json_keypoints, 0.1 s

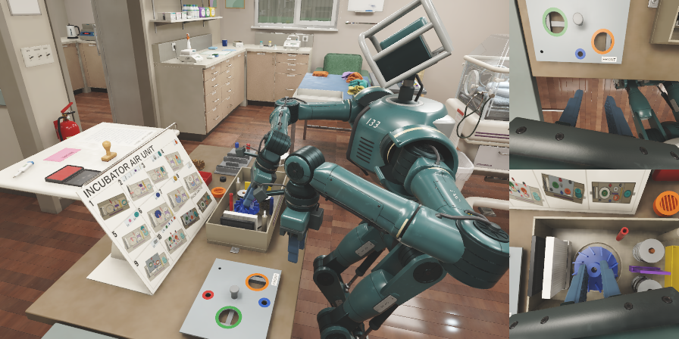R 467 101 93, 40 5 -91, 12 -99 0, 21. L 327 391 155, 0 -1 -100, -33 -94 1, 37. Base. Camera 377 952 630, 7 -89 -45, -100 -9 2
{"right": {"points": [418.6, 95.1, 203.2, 464.4, 121.2, 93.4, 469.1, 80.5, 93.4]}, "left": {"points": [327.6, 391.8, 275.3, 317.7, 363.6, 155.6, 336.7, 417.4, 154.9]}, "base": [0.0, 0.0, 0.000]}

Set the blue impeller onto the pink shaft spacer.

{"right": {"points": [418.7, 95.1, 186.3, 464.7, 118.3, 76.5, 468.8, 83.3, 76.5]}}
